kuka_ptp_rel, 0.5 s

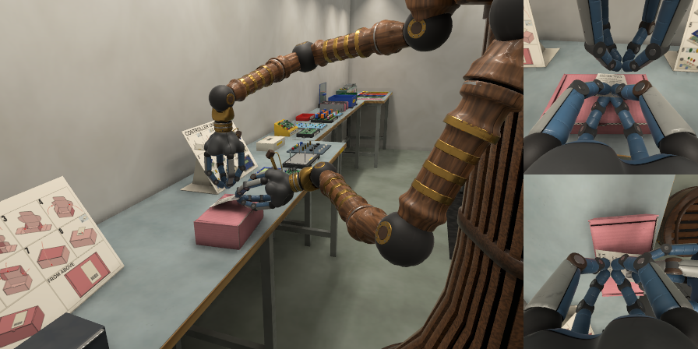R joints 47 83 -105 97 79 -75 -64, 699 -257 951, 3 -1 -100, -44 90 -2, 10, tips 0 -16 176, 14 0 175, 0 14 175, -15 0 175. L joints 15 24 -89 96 -43 -65 -151, 643 -219 918, 92 -24 -31, 4 -74 67, 4, tips 0 14 177, 15 1 177, 2 -10 178, -9 0 178. Torso joints 434. Base. Camera 499 933 1362, 6 -95 -31, -100 -5 -4

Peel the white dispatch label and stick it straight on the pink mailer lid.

R: PTP_REL {A1 -2.79, A2 -0.88, A3 0.13, A4 -3.81, A5 0.07, A6 0.89, A7 -4.56}
R: GRIP(4.2)
R: SET_thumb({thumb_x 0.0, thumb_y 1.1, thumb_z 0.7})
R: SET_index({index_x -1.8, index_y 0.0, index_z 0.1})
R: SET_middle({middle_x 0.0, middle_y -1.3, middle_z 0.2})
R: SET_ring({ring_x 1.8, ring_y 0.0, ring_z 0.1})
L: PTP_REL {A1 -0.06, A2 0.01, A3 0.02, A4 0.06, A5 0.00, A6 -0.09, A7 -0.05}
L: GRIP(0.0)
